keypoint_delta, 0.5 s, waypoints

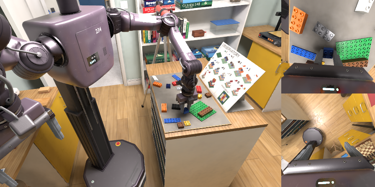R -252 309 194, 0 100 0, -44 0 -90, 110. L 215 692 697, 0 100 0, 95 0 32, 31. Base. Camera 1557, -5 62 78, 100 8 0

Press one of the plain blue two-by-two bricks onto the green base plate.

R500500500501500500501500500 L567484505488500505514501495 B500500500
